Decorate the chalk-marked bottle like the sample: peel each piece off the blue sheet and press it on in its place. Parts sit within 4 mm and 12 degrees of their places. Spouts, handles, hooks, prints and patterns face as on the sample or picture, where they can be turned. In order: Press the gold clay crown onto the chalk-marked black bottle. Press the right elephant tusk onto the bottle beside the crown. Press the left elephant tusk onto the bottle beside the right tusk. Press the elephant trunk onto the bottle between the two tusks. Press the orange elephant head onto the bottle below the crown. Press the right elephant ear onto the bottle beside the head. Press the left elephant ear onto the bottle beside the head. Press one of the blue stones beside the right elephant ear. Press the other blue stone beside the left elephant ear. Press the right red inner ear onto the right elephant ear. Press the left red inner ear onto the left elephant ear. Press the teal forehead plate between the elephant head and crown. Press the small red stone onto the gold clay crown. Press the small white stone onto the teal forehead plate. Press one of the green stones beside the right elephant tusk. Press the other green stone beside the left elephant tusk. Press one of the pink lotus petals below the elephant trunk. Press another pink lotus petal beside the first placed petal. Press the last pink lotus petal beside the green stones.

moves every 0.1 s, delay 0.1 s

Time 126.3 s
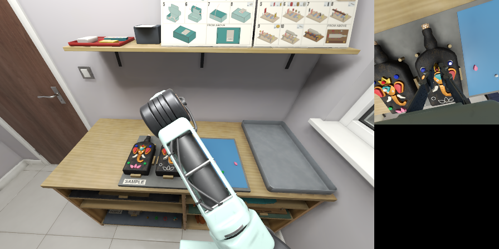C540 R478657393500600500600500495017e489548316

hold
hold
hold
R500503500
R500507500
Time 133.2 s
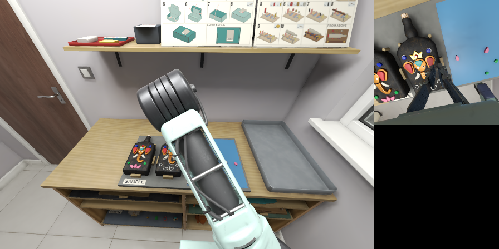C540 R489651381501600500600499495011e492535307

R477504512
R488506507
R496505503
R500503500
hold
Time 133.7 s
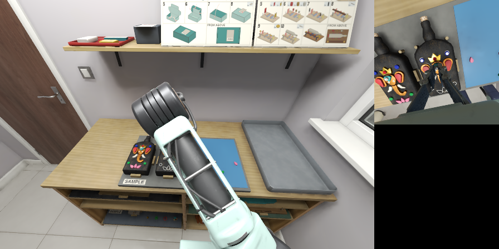C540 R478652386500600500600500495011e488542310

R500500500
hold
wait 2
R500502500
R500504500
R500506500
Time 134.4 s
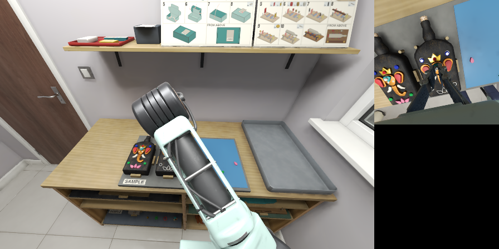C540 R478653386500600500600500495011e488542310

R500507500
R500506500
R500504500
hold
hold
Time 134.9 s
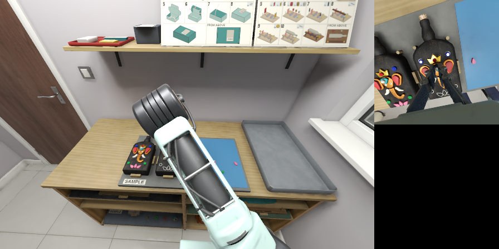C540 R478656386500600500600500495011e488543311

hold
R499500500500500500510
R499500500500500500506
hold
hold
R500498500
